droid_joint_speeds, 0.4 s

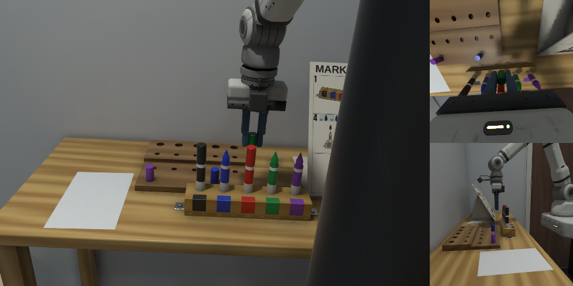R joints -12 21 110 0 50 15, 532 98 135, 0 0 -100, -6 -100 0, 18. Torso joints 417. Base. Camera -177 219 463, 90 -6 -43, -4 -100 4

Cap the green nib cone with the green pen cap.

[0.15, -0.34, 0.28, 0.00, 0.07, -0.15, 1.00, 0.000, 0.000, 0.000, 0.000]
